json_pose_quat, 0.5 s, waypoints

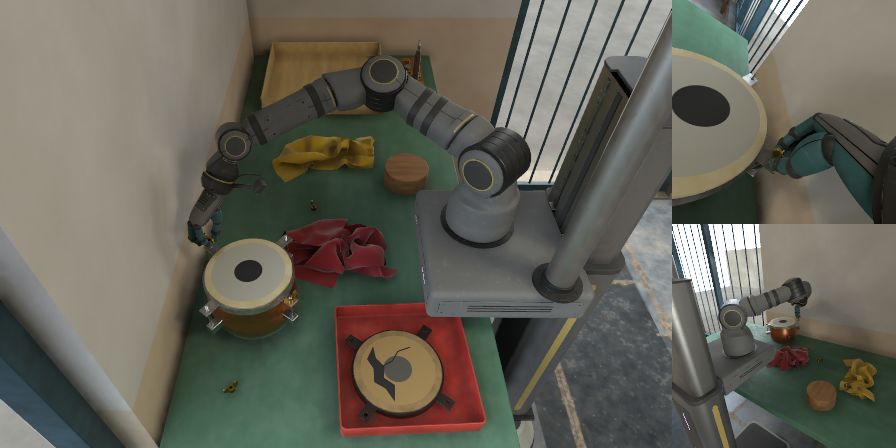R 613 38 166, 0 0 -100, 67 74 0, 5, tips 12 31 105, 18 47 105, 2 49 106. Base. Camera 339 726 945, 1 -69 -73, -100 -2 0
{"arm": {"position": [0.613, 0.038, 0.166], "rotation": [0.001, 0.357, 0.934, 0.002], "gripper": 0.005, "thumb": [0.012, 0.031, 0.105], "index": [0.018, 0.047, 0.105], "middle": [0.002, 0.049, 0.106]}, "base": [0.000, 0.000, 0.000]}

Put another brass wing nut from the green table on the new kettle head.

{"arm": {"position": [0.616, 0.039, 0.166], "rotation": [0.001, 0.358, 0.934, 0.001], "gripper": 0.000, "thumb": [0.012, 0.042, 0.101], "index": [0.018, 0.042, 0.103], "middle": [0.003, 0.040, 0.102]}}
